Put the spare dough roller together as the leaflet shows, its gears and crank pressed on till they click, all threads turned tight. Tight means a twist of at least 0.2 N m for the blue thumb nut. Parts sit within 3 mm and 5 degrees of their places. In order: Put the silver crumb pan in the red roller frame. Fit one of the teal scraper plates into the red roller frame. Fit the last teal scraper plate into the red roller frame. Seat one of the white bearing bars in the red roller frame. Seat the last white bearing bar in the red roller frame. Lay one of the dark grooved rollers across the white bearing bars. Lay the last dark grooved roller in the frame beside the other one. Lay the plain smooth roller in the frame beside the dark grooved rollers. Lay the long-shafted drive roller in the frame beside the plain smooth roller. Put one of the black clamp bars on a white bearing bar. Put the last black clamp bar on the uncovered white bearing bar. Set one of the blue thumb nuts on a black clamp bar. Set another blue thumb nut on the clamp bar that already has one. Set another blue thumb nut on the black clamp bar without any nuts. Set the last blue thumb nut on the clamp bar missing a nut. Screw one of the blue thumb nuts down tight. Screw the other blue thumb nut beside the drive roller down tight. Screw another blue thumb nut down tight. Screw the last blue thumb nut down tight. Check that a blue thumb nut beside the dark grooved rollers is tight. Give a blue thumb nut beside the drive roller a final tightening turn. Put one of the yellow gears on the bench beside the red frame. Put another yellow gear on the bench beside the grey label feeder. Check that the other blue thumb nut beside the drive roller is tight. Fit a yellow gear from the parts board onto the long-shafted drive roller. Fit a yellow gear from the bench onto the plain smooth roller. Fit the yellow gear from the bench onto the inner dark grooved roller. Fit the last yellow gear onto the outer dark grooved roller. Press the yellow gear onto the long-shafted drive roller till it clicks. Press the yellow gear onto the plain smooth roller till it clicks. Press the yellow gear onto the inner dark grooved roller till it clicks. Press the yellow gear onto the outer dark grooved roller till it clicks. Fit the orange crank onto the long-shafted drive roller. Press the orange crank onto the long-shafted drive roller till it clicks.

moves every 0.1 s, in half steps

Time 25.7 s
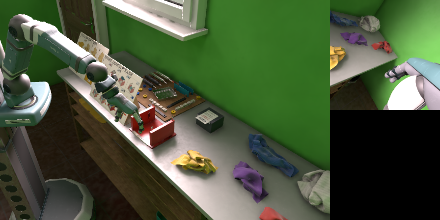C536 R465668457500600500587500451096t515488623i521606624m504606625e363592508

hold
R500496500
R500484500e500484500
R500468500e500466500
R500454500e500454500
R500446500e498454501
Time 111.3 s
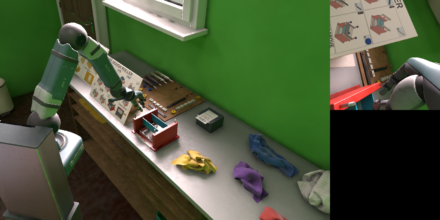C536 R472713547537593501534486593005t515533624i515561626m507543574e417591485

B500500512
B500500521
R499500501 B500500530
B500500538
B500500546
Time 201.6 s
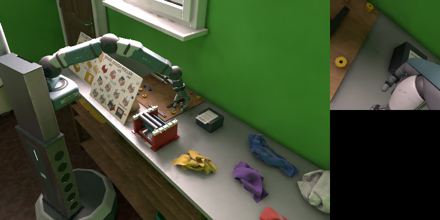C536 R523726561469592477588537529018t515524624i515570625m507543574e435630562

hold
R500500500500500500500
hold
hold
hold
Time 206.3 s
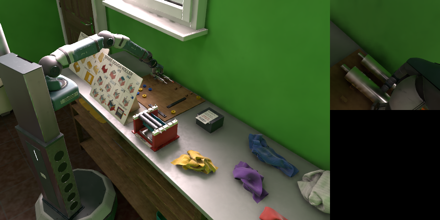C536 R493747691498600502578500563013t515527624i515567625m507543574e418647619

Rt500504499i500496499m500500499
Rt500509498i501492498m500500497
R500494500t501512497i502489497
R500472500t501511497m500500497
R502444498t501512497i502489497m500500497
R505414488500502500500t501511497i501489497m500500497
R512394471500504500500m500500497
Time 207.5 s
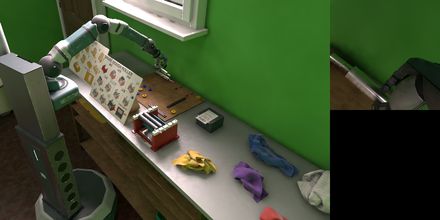C536 R500719667497600500583502555011t515529624i515566625m507544565e417620605

R523474370496516502500m500501498
R519476368496516502500
R513474368494516503500
R507474367494516503500
R502474365494516503500
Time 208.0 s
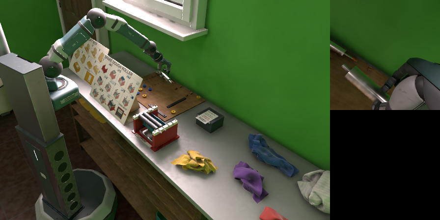C536 R503713638496600497590505544011t515529624i515566625m507545563e415608590

R497474366494516504500
R493476368494516504500
R491478368493512507500
R491482366489508509500
R491486366485504515500
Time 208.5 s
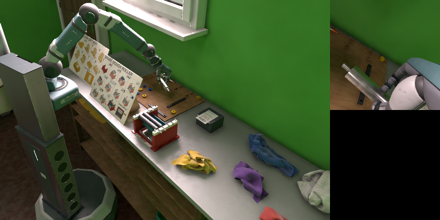C536 R501707605491599493594511531011t515529624i515566625m507545563e411599576

R493492366484498519500
R495500368480490526500
R497508368481482532500
R499514368481476538500
R497518368485472541500
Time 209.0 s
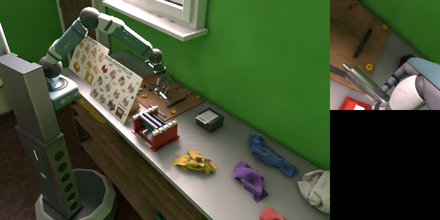C536 R498707568469592474585538536011t516529624i515566625m507545563e416602565

R491524372491470541500
R486532383497470538500
R486540413501478530500
R489542447502486518500
R494528478501494508500
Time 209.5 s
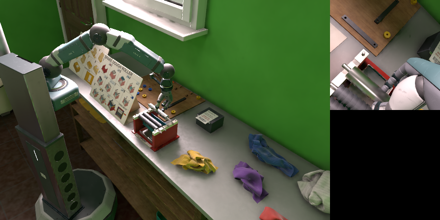C536 R495716542451579463561561550011t516529624i515566625m507545563e427615554

hold
Rt500510497
hold
R500500500
R502504498500498500500
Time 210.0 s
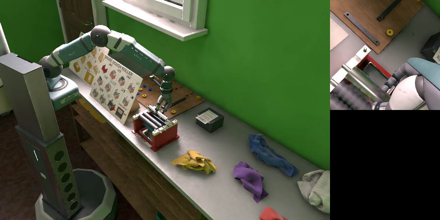C536 R495717541451579463560562550011t515529624i515566625m507545563e427617554

R502508498500496502500
R502512498
R500514500
R498510502
R496504504
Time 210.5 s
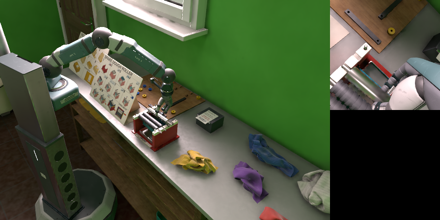C536 R495720540451578462559562552011t515529624i515566625m507545563e429619553

R496500504
R496500502
R498504502
R500508500
R502512500
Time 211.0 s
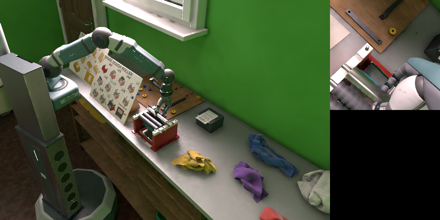C536 R494721541451578462559562552011t515529624i515566625m507545563e429619553

R502512498
hold
hold
hold
R498500502
hold
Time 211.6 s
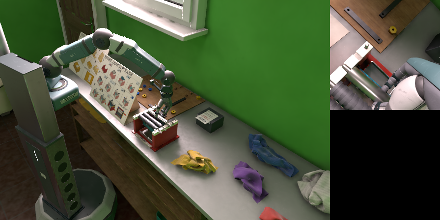C536 R494723541451578462559562551011t515529624i515566625m507545563e429620553

R498498502
hold
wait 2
R502500500
hold
hold
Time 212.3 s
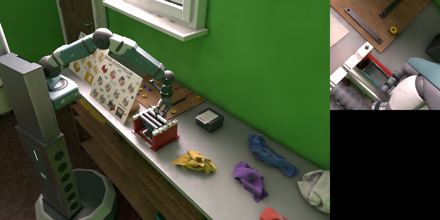C536 R494723541451578462559562551012t516529624i515566625m507545563e429620553

R500498500
Rt499511498
hold
R500500500t499508498i502491498
Rt500503499i501497499
Rt500499499i500501500
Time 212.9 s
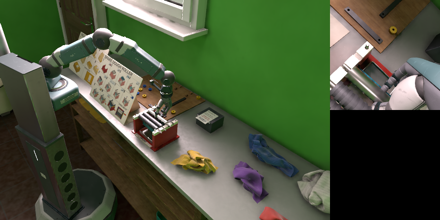C536 R494723541451578462559562551013t515528624i515567625m507545563e429620553

Rt500497500i499503500
Rt500497500
hold
Ri500501500
hold
Rt500498500m500499503
Rm500499507
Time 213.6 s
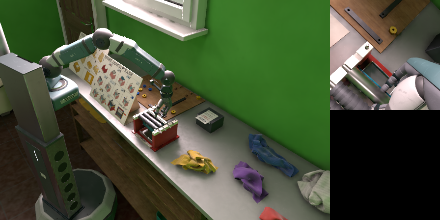C536 R494723541451578462559562552017t515525624i514570625m507544565e429620553

Rm500499508
Rm499500506
Ri501500500m499500505
R500496500t500498500i501501500m500500502
R506478505500498500500i500501500m500500502
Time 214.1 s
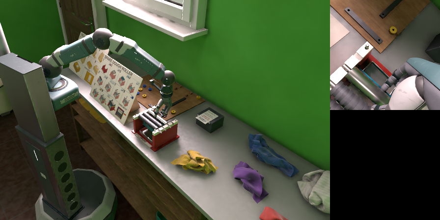C536 R494723541451578462559562552019t515523624i515571625m506543573e429620553

R517460517500498498500
R532462543499498492500
R542478573499500488500
R548500596499500484500
R552514610500500480500
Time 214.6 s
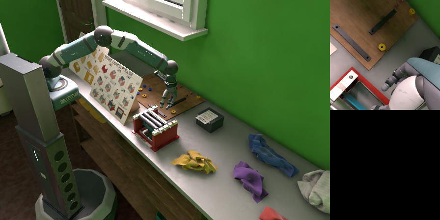C536 R504717557459582461564557552020t515522624i515571625m506543574e429619560

R548520616502500478500
R544520621504502478500
R539520623504502480500
R535520625506500479500
R529520626508500479500
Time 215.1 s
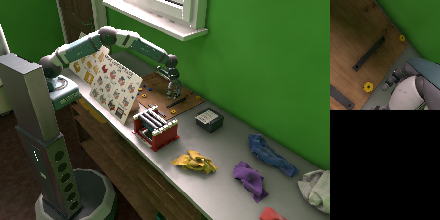C536 R516723588474590465573542553020t515522624i515571625m506543574e431624574

R521520627508500481500
R515518629510500481500
R511520630513500483500
R505518630513500483500
R499518629515500485500
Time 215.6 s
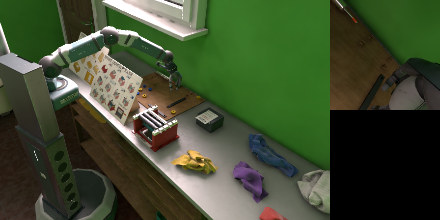C536 R519727618487595473578527556020t515522624i515571625m506543574e431630588

R493518629515498485500
R489520629515498485500
R485518630517498487500
R481518628517498488500
R475518627517498488500
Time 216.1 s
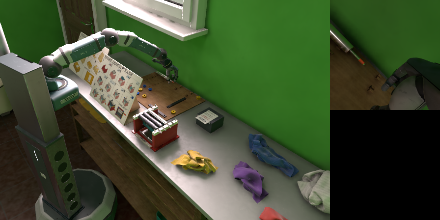C536 R517733654499599487579509560020t515522624i515571625m506543574e428637601

R469518625519498488500
R465518625519498490500
R462516624519496492500
R456520620519496492500
R455518612520496494500
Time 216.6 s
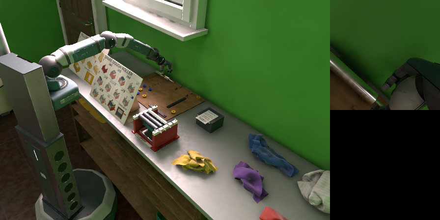C536 R508737686507600504578492563020t515522624i515571625m506543574e423646614

R460514592516496495500
R470510567512498497500
R483504536
R493500515504500500500
hold
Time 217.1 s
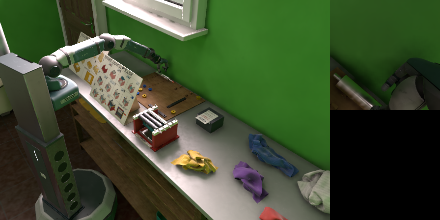C536 R503739698508599511577487563020t515522624i515571625m506543574e419651619

hold
R500518500
R502536500
R502544498
R502536500
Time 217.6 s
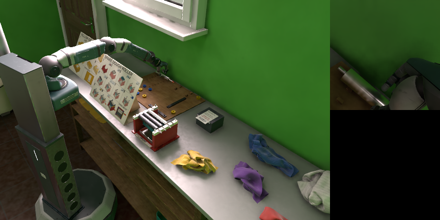C536 R503746698508599511577487563020t515522624i515571625m506543574e420656619

R500522500
hold
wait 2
Rt500504500i500495500
hold
Ri500495500
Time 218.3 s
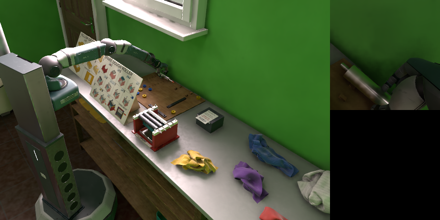C536 R503748698508599511577487563016t515525624i515568625m506543574e420659620

Rt500503500i500495500
Rt500503500i500495500
Ri500499500
Ri501495499
Rt500506498i501491497m500501498
Rt501510497i502487496m500500497
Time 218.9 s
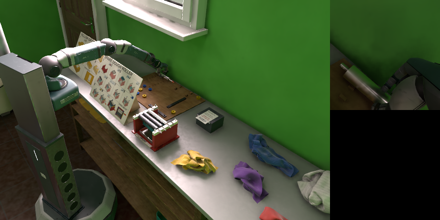C536 R503747698508599511577486563013t515527624i515565626m506543573e420659620

Rm500500497
R500484498t501511498m500500497
R500458498m500500497
R502422498m500500497
R503392490500502500500m500500497
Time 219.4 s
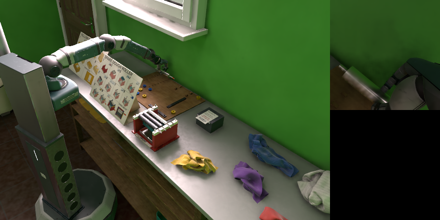C536 R503740698509599511577486563012t515527624i516564625m506544568e419652619

R508380471500504500500
R513384445498506500500m500500497
R519402416496510500500
R521420396496512502500
R520440382494514503500m500501498
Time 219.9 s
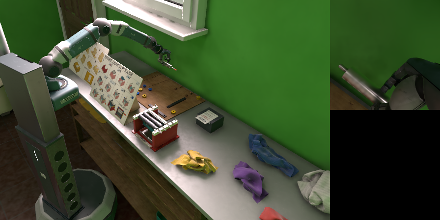C536 R506714682509599509581487558012t515527624i516564625m506544565e417626610

R517454374494514503500
R515464368494514503500
R511468367494516503500
R505468367494516503500
R498468366494516504500
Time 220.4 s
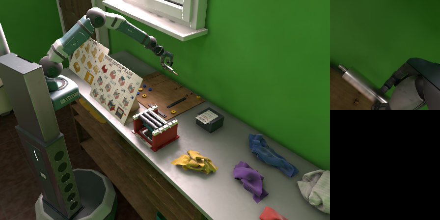C536 R509704649508600504588491547012t515527624i516564625m506545563e414609595

R493468366494516504500
R489468366494516504500
R485468367494516504500
R478468365494516504500
R477470368491514507500
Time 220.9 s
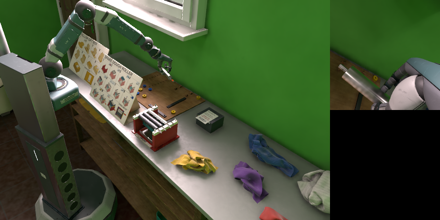C536 R505696616506600499594495534012t515527624i516564625m506545563e407596580

R479476367487510511500
R484486365481506518500
R490498364478500526500
R498510366475492536500
R509524367474482544500
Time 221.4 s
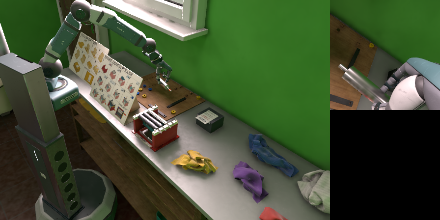C536 R500694579484597481592521532012t515527624i516564625m506545563e405593569

R513534366476474550500
R513544368483470554500
R508558377490470553500
R503576393496472547500
R499582422501480534500
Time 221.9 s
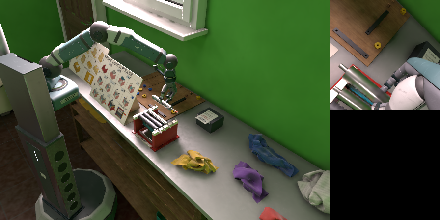C536 R501708548452580464564560548012t515527624i516564625m506545563e426613558

R498576458502488518500
R497554486
R498526498500498502500
R500504500500500500500
R500498500t502512497
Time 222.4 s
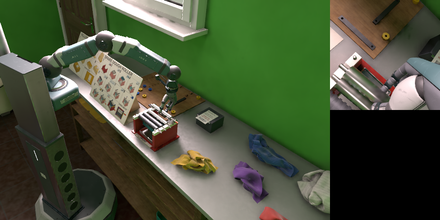C536 R501718545449578462559563551012t515527624i516564625m506545563e432624555

hold
hold
hold
R500504504500500502500
R501508506500500504500
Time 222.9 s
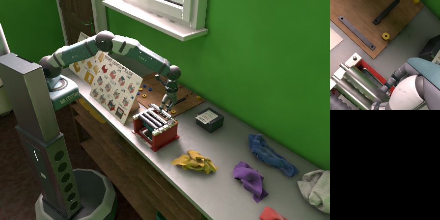C536 R500718545449577462559563551012t516528624i516564625m506545563e432624555

R500512504
R500512502
R500508498
R502504498500502500500
R504500496
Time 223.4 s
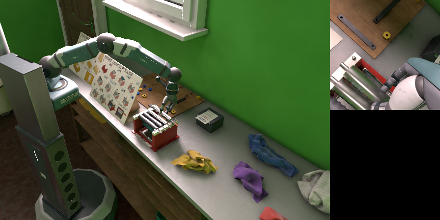C536 R501721545448577463558564550012t516528624i516564625m506545563e433626555

R504502498
R502504498
R500508500
R498510502
R498512502
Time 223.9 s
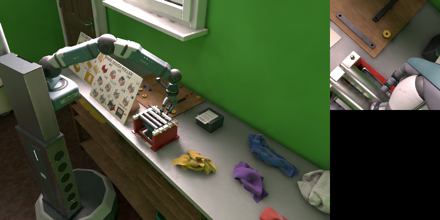C536 R501723545448577463558564550012t516528624i516564625m506545563e433627555

hold
hold
hold
R498500502t500506499i500495499
Rt500499500i500499500
R500500500t500498500i500502500
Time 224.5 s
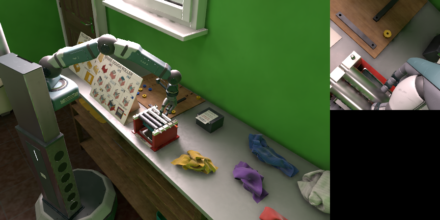C536 R501724545448577463558564550014t515527624i515566626m506545563e433628555

Rt500496500i500504500
Rt500496500
Ri500502500
Ri500501500m500499504
Ri500501500m500500506
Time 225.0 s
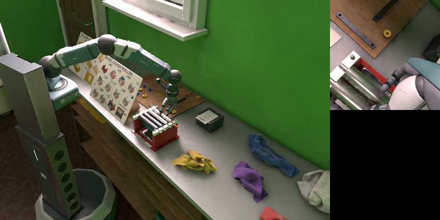C536 R501724545448577463558564550019t515523624i515569625m506544565e434628555

Rm500500506
Rm500500506
Rm500500502
Rm500500502
Rm500500502
R504486504500498500500m500500503
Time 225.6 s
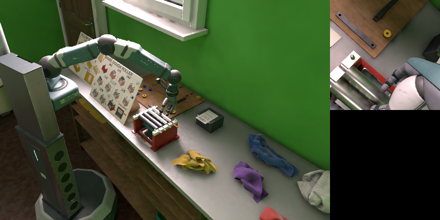C536 R501724545448577463558564550019t515523624i515570626m506544572e434628555

R511464509
R509440529500486502500
R497424554503464508500
R483414582505444512500
R472412597505430514500
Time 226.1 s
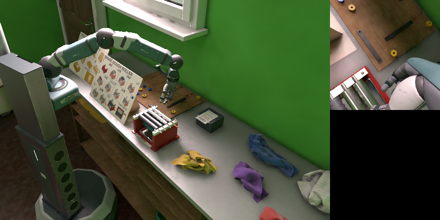C536 R500706557456575450537565566019t515523624i515570626m507544574e431622561

R465414603507424515500
R459414602508422517500
R456414600510422519500
R452414596510422519500
R450414593510424521500
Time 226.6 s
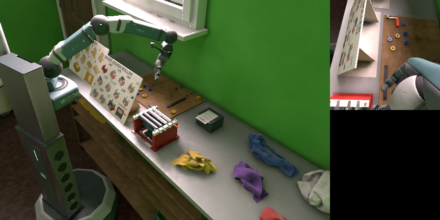C536 R491684583487576436476560576019t515523624i515570626m507544574e423612576

R447414587510426521500
R452424574510434519500
R459440556509448515500
R473460534505466512500
R489482515503484506500
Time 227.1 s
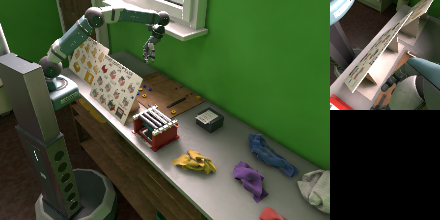C536 R481668599506580440437549560019t515523624i515570626m507544574e416605584

hold
hold
R500500498
hold
hold
Rt500497501i500505501
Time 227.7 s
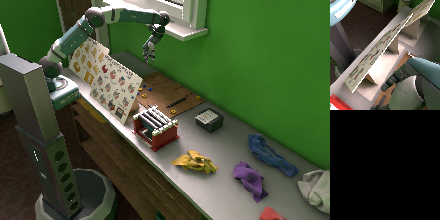C536 R481668598506580440436549559019t515523624i515570626m507544574e416606585

Rt499486502i499517502
Rt500474501i500528500
Rt500470498i500529497
Rt501478496
hold
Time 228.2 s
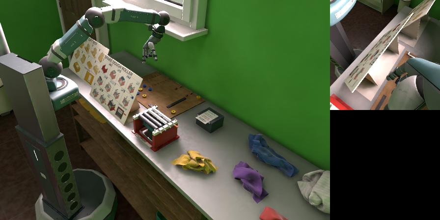C536 R481668598506580440436549559066t515492624i515603625m506544574e416606585

hold
hold
hold
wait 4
B492500500
B479500500
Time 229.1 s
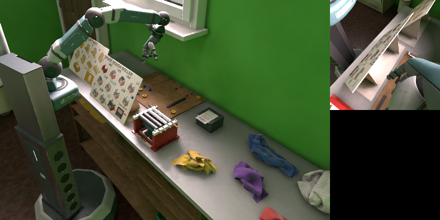C536 R481669598506580440436549559072t516488623i515605624m506544574e415606584

B469500500
B471500500
B483500501
B495500504
B501500510
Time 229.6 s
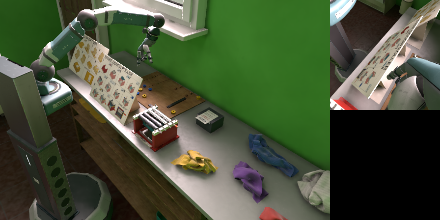C536 R475669590506580440436549559072t516488623i515605624m506544574e409605575

B502500519
B501500528
B500500536
B499500543
R498500502 B500500550
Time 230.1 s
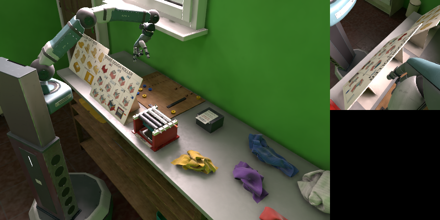C536 R468668606513580441429549551072t516488623i515605624m506544574e405606583

B500500557
B500500563
R500500502 B500500569
B500500574
B500500578
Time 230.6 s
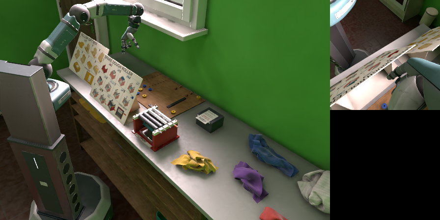C536 R449668635527580446419549533072t516488623i515605624m506544574e394606597

R498500501 B500500582
B500500585
B500500587
B500500588
B500500588
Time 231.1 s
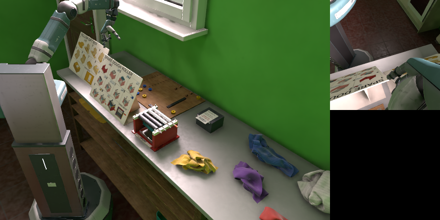C536 R415668663542580457413549507072t516488623i515605624m506544574e375605610

B500500587
B500500586
B500500584
B500500582
B500500578
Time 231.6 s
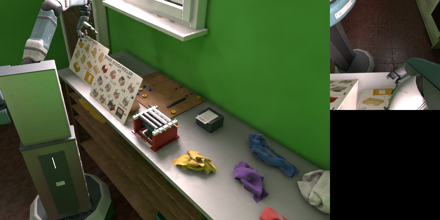C536 R375668680553580471415549480072t516488623i515605624m506544574e353605617

B500500573
B500500568
R503500501 B500500562
B500500556
B500500548
